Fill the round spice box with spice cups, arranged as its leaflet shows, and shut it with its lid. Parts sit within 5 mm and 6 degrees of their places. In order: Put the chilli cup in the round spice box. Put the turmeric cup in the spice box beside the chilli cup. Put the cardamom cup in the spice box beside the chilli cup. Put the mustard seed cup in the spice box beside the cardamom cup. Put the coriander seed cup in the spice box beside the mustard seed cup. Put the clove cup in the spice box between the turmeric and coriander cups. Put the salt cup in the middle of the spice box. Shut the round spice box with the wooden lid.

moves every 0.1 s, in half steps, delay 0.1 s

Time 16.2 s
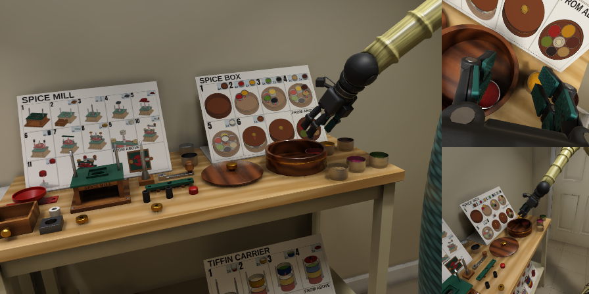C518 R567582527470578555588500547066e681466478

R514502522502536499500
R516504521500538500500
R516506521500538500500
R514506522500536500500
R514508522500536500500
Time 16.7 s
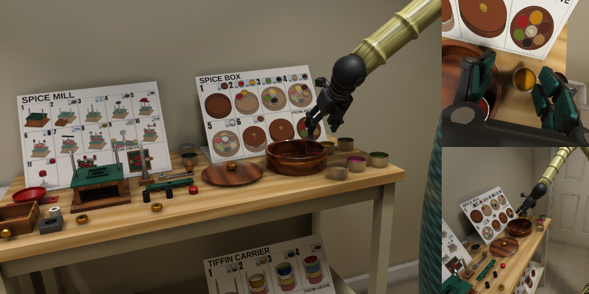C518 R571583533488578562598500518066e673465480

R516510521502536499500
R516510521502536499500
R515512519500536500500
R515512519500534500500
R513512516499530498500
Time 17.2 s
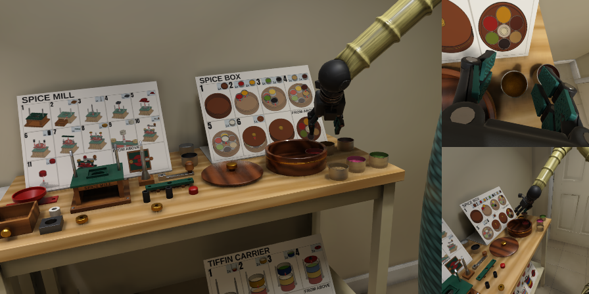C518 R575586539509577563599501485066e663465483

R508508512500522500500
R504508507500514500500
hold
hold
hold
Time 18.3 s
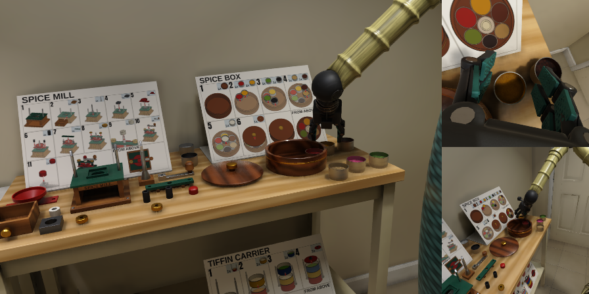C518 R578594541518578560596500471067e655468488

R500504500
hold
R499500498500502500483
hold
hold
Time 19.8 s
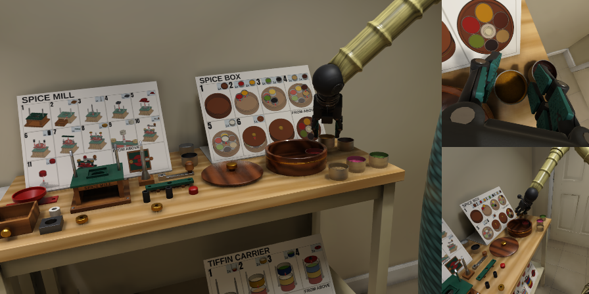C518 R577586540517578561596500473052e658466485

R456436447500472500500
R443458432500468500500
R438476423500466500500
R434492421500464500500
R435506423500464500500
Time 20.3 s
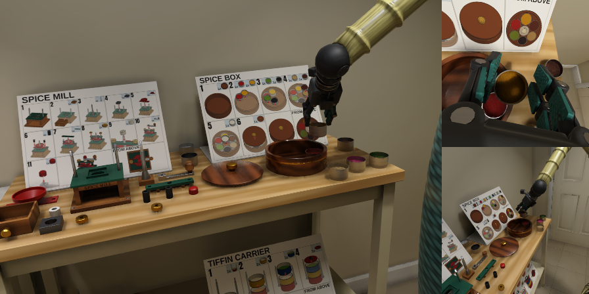C518 R563574522497577564600500504052e660457477

R441518428500468500500
R450524437498474501500
R463522455498480501500
R477516472498488501500
R490508488
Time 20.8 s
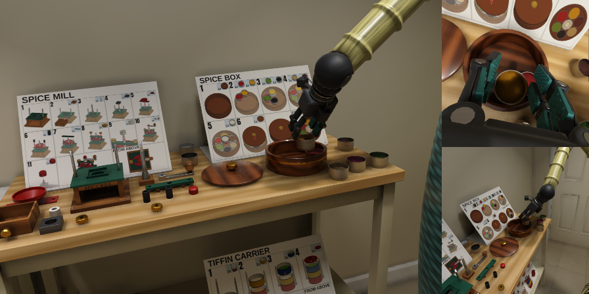C518 R551578508484577562597500525052e653457479

hold
hold
hold
R498506497
R497512495
R498522497
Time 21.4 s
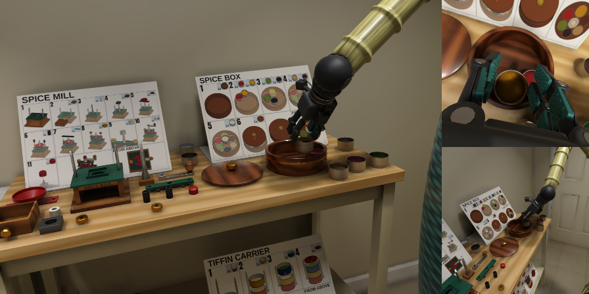C518 R551580507484577561597500525052e653457479

R499530498
R502536499
R502538499500498500500
R501532497
R502522496500500500510
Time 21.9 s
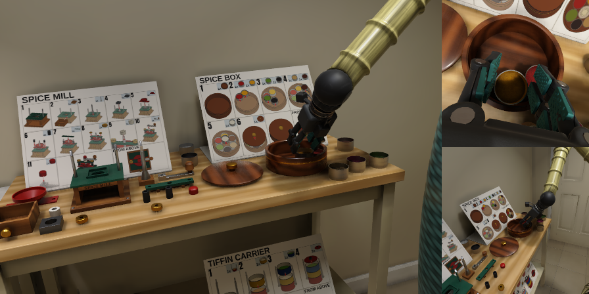C518 R551588507483577561597500526052e649461483

R501512497500500500504
hold
R500500500
hold
hold
hold
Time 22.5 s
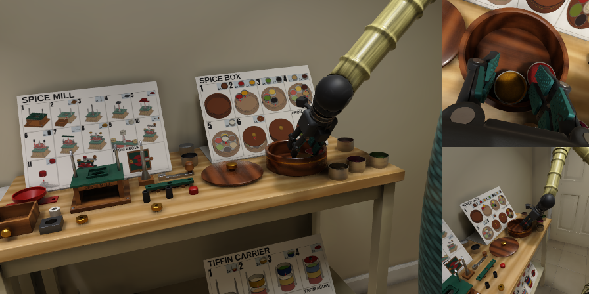C518 R551591506483577561597500526057e648463485

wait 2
R502484499500502500500
R507468500500506500500e510476479
R536460500500516500500
R569464500500528500510
R592476502498534501500
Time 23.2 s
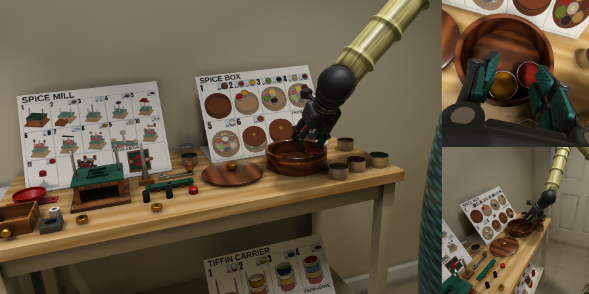C518 R557584507488577562598500518057e651460482

R600490504497538499500
R602502503497540499500
R601508501499540498500
R601512501499540498500
R601514501499540498500
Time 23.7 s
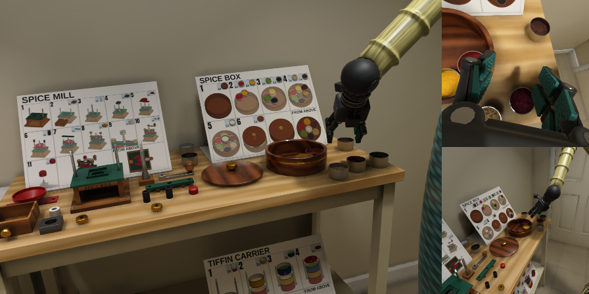C518 R583583508509578561599501484067e668459477

R598518500497538499500
R591518500499534498500
R569516500499526498500
R543512500499518498500
R521504499
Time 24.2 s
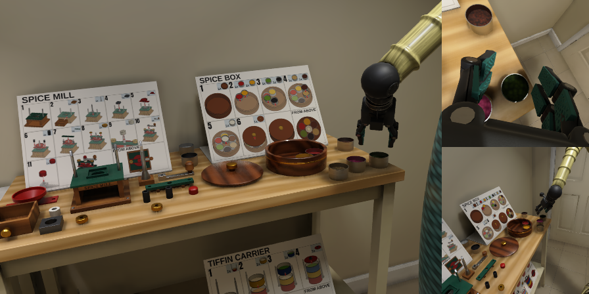C518 R606588508526580555589501455067e683464475

R506500498
hold
hold
R499512498
R501524497
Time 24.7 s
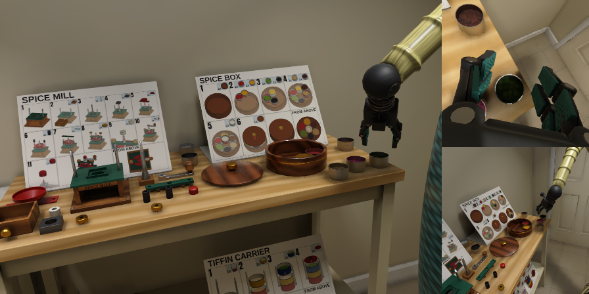C518 R607589508527579554589500454067e682464475

R501528497
R501526497
R499518498
R499512498
hold
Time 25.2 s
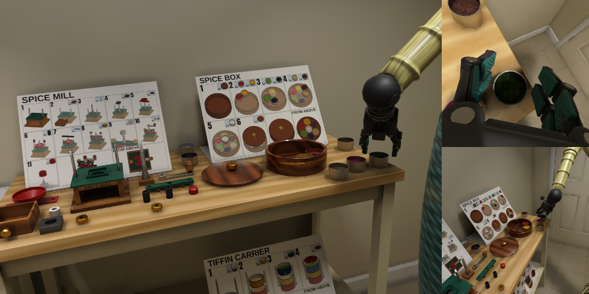C518 R607595508528579554589500454067e680467479

hold
R499498498500500500483
hold
hold
R500500500
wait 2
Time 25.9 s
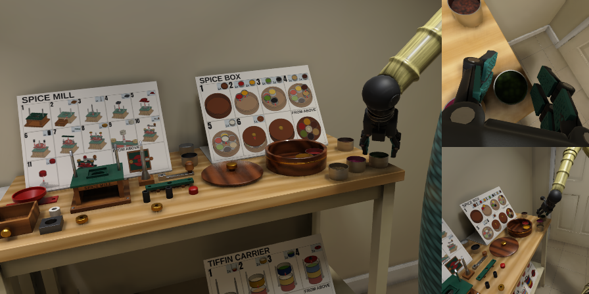C518 R607595508528579554589500454054e680467479

hold
hold
R500486500500500500494
R496472501
R478452503500504500500
R455438508500506500500
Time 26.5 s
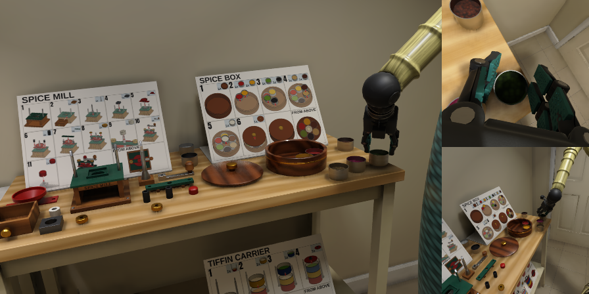C518 R607592508527579554589500454053e681465477

R431442514499508498500
R416454517500508500500
R408466520500508500500
R404474522500508500500
R403484523500508500500
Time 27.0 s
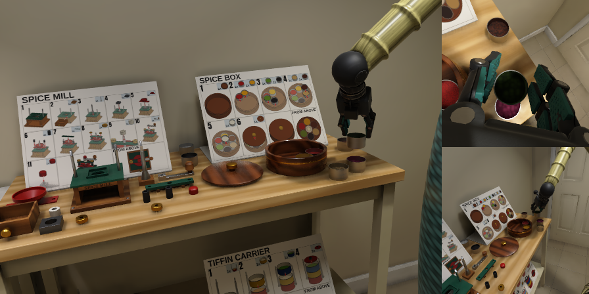C518 R589579511532579552586500448053e664457476

R402490521501508502500
R402496521501508502500
R403500520501508502500
R411506520500506500500
R423510517500504500500
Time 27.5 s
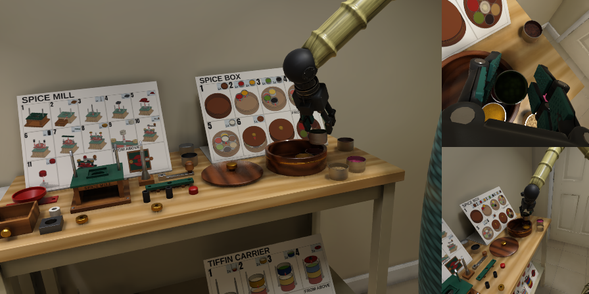C518 R563577517536579549581500441053e636456479

R446508512501504502500
R467506507
R486502504
hold
hold
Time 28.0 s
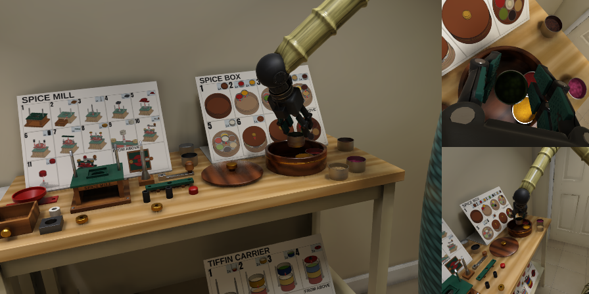C518 R549579520537579548579500439053e622459481

hold
R511500510
R523502524
R534504533
R537506538
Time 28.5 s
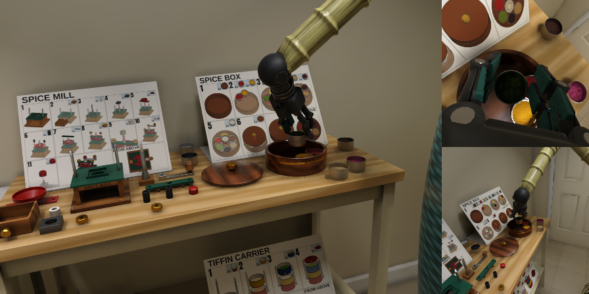C518 R551579522537579548579500439053e625459482

R531504532
R521506522
R509512511
R502520503e498514511
R500526500
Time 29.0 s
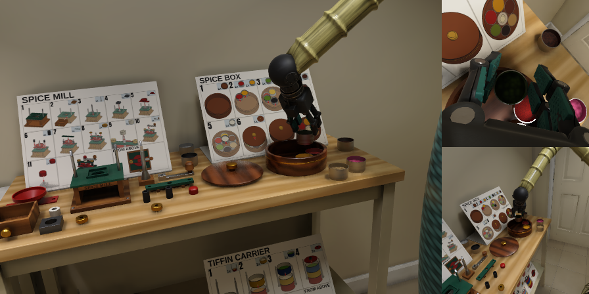C518 R558581529537579548579500439053e630461484

R500528500
R501526497
R501524497
R503520498
R504516499500500500510
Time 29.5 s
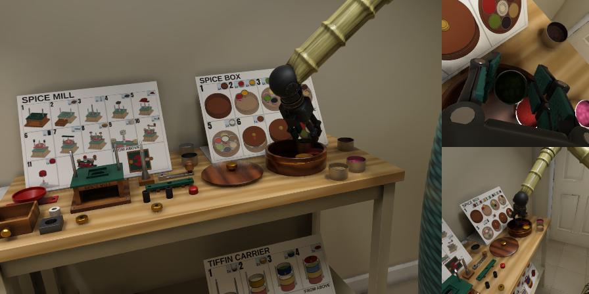C518 R559588529537579548579500439053e628464487

R502510499500500500503
hold
hold
hold
hold
hold
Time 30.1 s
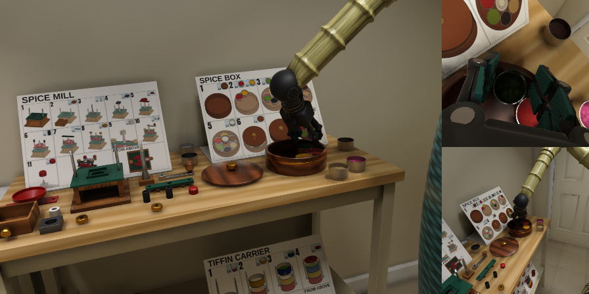C518 R559591529537579548579500439056e628465487

R500486500
R496472498500498500500
R475460490500492500500
R449456483502484499510
R420458480502478499500
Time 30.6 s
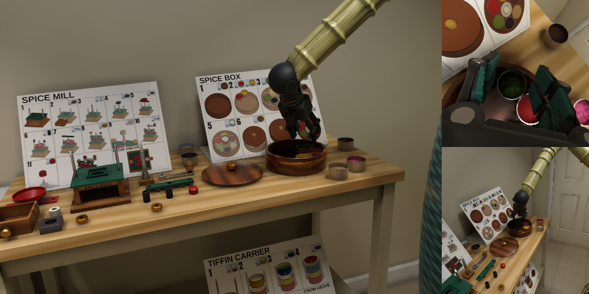C518 R556585528535579550581500442057e628463485

R404464481502476499500
R399472485503474501500
R398478490503474501500
R396484494504472499500
R394490498504472499500
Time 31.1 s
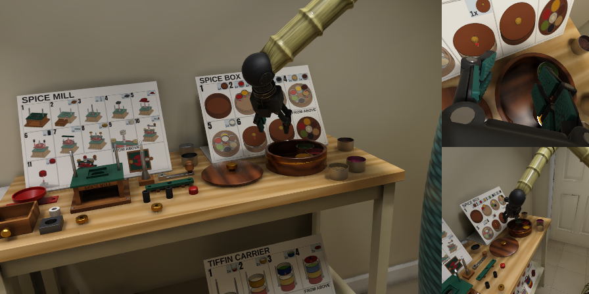C518 R530576524523578558592501462066e615460481

R394496502503472501500
R395498507503470501500
R395504511503470501500
R394508514503470501500
R397514517503470501500
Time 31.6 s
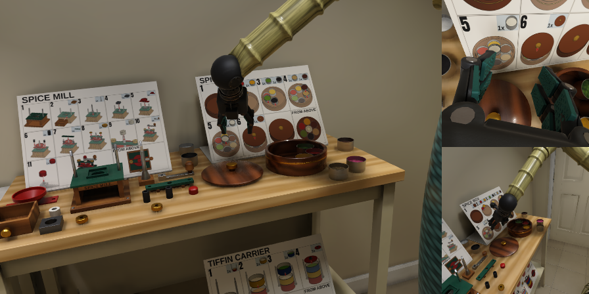C518 R502576525508576564599500487066e599464480

R400518522504472502500
R402522529504472502500
R404530532503472501500
R414532532503476501500
R427532531504480502500
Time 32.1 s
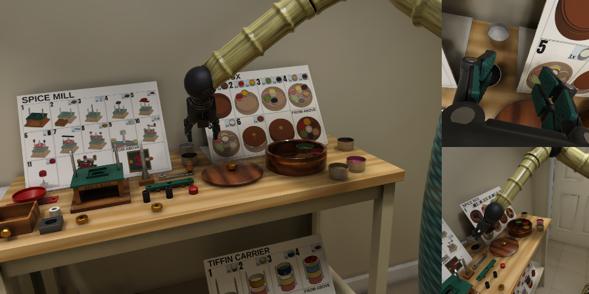C518 R475583532492575565599500512066e584475482

R449524524504484502500
R469516515501490502500
R488508508501494502500
R498502504
hold
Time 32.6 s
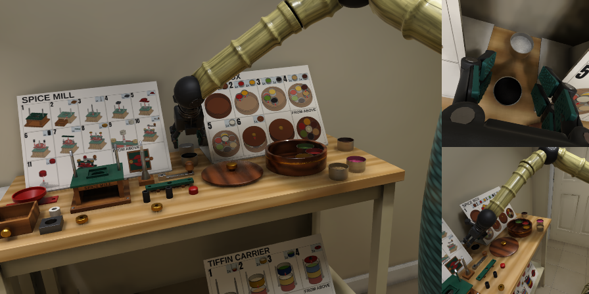C518 R465588536485574565597500522066e577484483

hold
R501512497
R501526494
R499534496
R498530497
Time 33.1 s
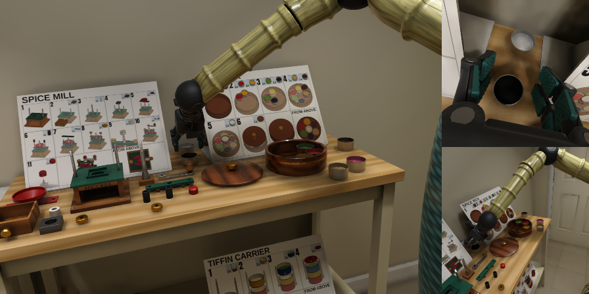C518 R465591536485574565597500522066e576485484

R501522497
R501512497
hold
hold
R500500500500500500483
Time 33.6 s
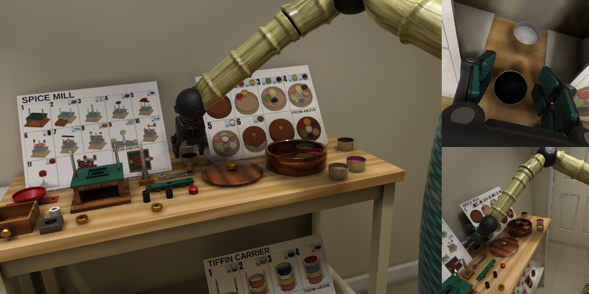C518 R465595535485574565597500522066e575487484

hold
hold
hold
hold
R500498500500500500494
hold
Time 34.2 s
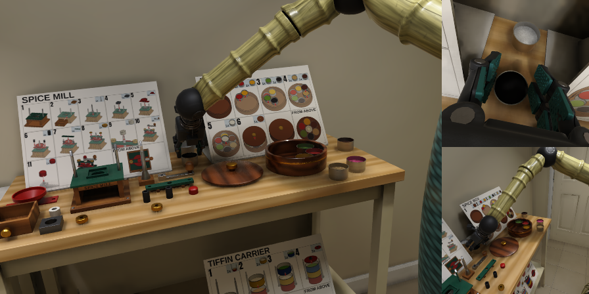C518 R465595535485574565597500522053e575487484

hold
R501486497
R506470494
R524450482
R546440468500502500500
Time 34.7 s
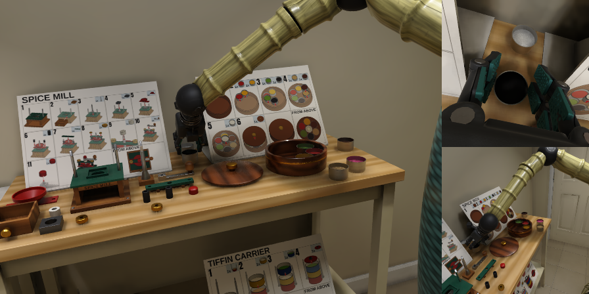C518 R467590534485574565597500523053e578483484

R568442458
R583456455
R591468460
R595474462
R599478464
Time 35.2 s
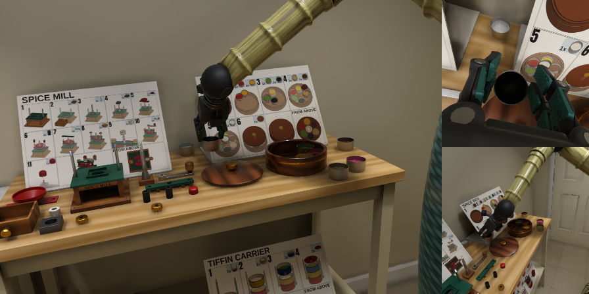C518 R486579524485574566598501522053e593470482

R602484469
R603490475499502498500
R604496480
R607498485
R608502489
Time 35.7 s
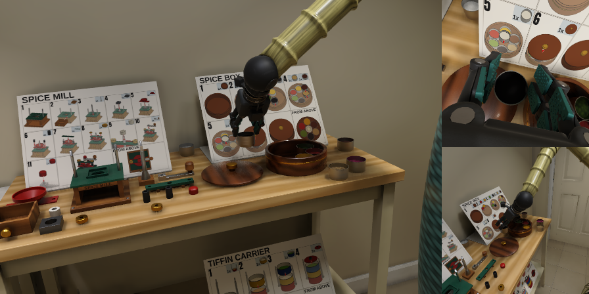C518 R513575518485574566598501522053e616461482

R606504498
R605510503499502498500e590496499
R597512506
R585512509
R561510510
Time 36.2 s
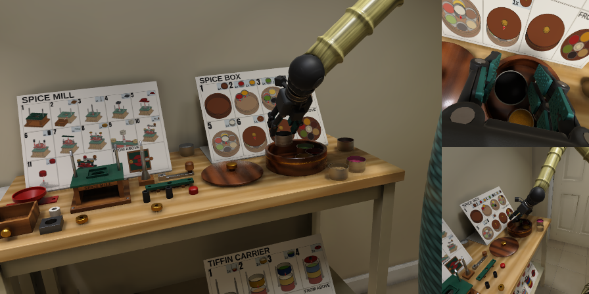C518 R540577518485574566598501521053e641459482

R536508508
R517504503
hold
hold
hold
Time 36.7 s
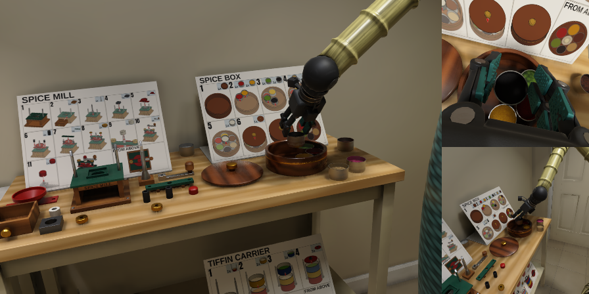C518 R548579519486574566598500521053e650461483

R494500516
R489500531
R485504546
R483506551
R485508543
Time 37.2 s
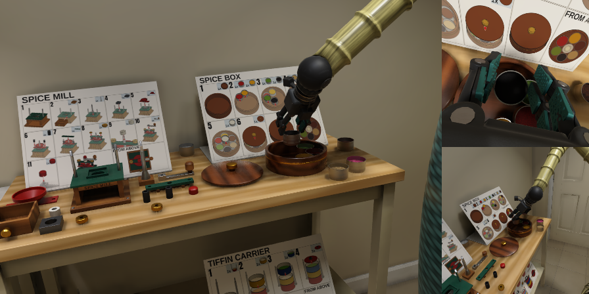C518 R545579527486574565598500521053e649462484

R489506531
R494516513
R498526504
R501536502
R502538503
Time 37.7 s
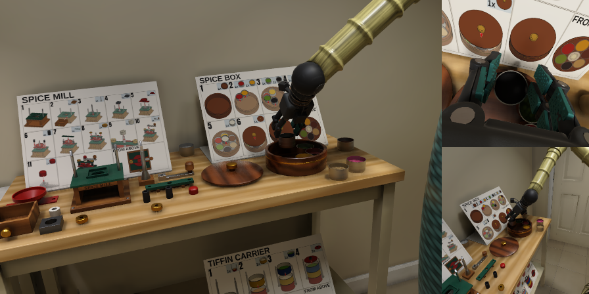C518 R543584533486574566598500521053e646466487

R504532502
R501522502500500500510
R500512500500500500503
R500504500
hold
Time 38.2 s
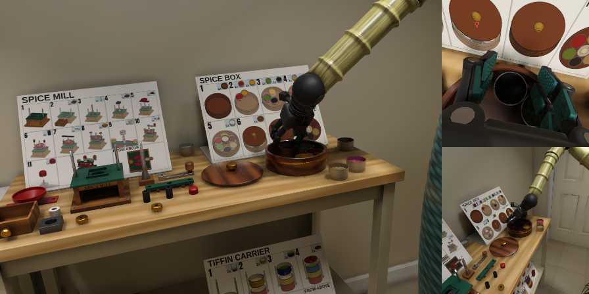C518 R544591533486574566598500521056e644470490

hold
hold
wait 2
R500486500
R502472496500502500500
R515460476498506501500
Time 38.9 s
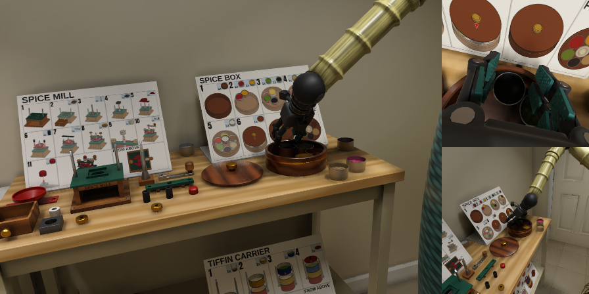C518 R544589533486574566598500521056e644469490

R529458453497512499510
R542466432497516499500
R550480419496518501500e521466470
R555494416494520499500e519472474
R557502415494520499500e513480480
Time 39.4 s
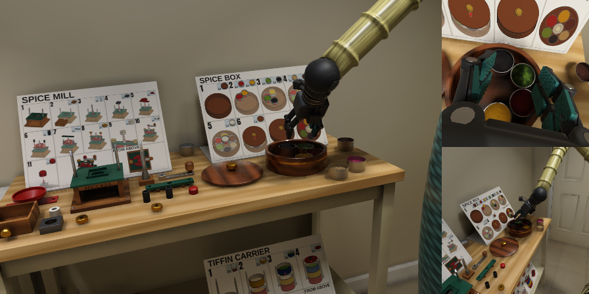C518 R554581518493576565600501509066e651461483

R556514413494520499500
R555520416494520499500
R551526424494518499500
R543528434494516499500
R530524451496510498500
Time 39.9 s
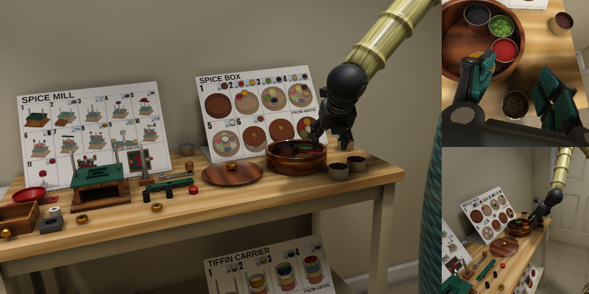C518 R568585497504579562600501492066e653458480

R516516470498506497500
R507508486499504498500
hold
hold
R500500500
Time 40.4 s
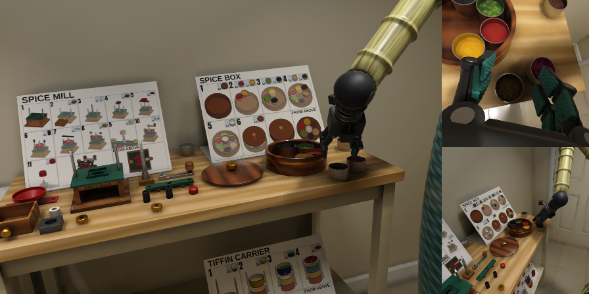C518 R572588491507579561599500487066e651458480

R500502500
R500512500
R500522500
R498528501
R498526501
R499518498
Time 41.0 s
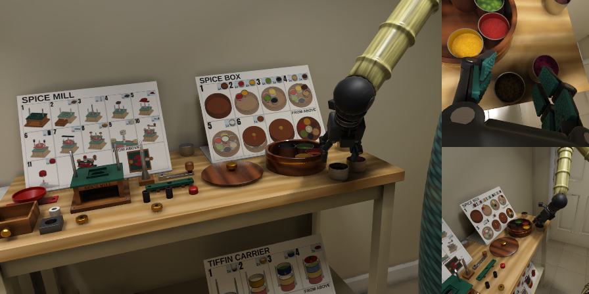C518 R572592492508579561599500487066e648460483

R501512497
hold
R500502500
R500500500500500500483
hold
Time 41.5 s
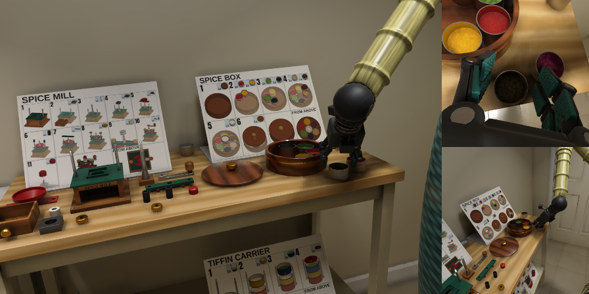C518 R572595492508579561599500488066e646462484

hold
hold
hold
R500498500500500500494
hold
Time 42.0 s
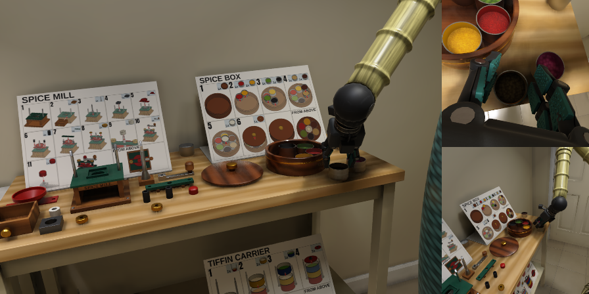C518 R572595492508579561599500488053e646462484

hold
R499500498
R499498498
R499488498500498500500
R498474501500492500500
R497462502500482500500
